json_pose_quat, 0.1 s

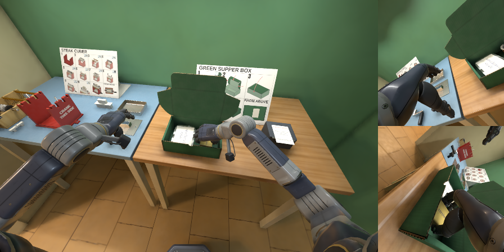R 557 -81 909, 41 -7 -91, 17 98 0, 53, tips 16 11 124, 21 79 125, 4 78 125, -13 78 121, -28 75 109. L 495 233 1050, 37 -4 -93, -92 8 -38, 96, tips 15 13 123, 21 -106 124, 4 -107 125, -12 -107 121, -28 -104 102. Base. Head 0 45. Camera 115 1 1459, 71 0 -71, 0 -100 0
{"right": {"position": [0.557, -0.081, 0.909], "rotation": [0.214, 0.086, 0.973, -0.018], "gripper": 0.053, "thumb": [0.016, 0.011, 0.124], "index": [0.021, 0.079, 0.125], "middle": [0.004, 0.078, 0.125], "ring": [-0.013, 0.078, 0.121], "little": [-0.028, 0.075, 0.109]}, "left": {"position": [0.495, 0.233, 1.050], "rotation": [0.128, -0.664, 0.723, -0.142], "gripper": 0.096, "thumb": [0.015, 0.013, 0.123], "index": [0.021, -0.106, 0.124], "middle": [0.004, -0.107, 0.125], "ring": [-0.012, -0.107, 0.121], "little": [-0.028, -0.104, 0.102]}, "base": [0.000, 0.000, 0.000], "head": [-0.001, 0.785]}

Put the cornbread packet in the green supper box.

{"right": {"position": [0.558, -0.081, 0.893], "rotation": [0.215, 0.086, 0.973, -0.018], "gripper": 0.038, "thumb": [0.015, 0.025, 0.123], "index": [0.021, 0.072, 0.124], "middle": [0.004, 0.073, 0.124], "ring": [-0.012, 0.076, 0.121]}, "left": {"middle": [0.004, -0.106, 0.125], "little": [-0.028, -0.104, 0.103]}}
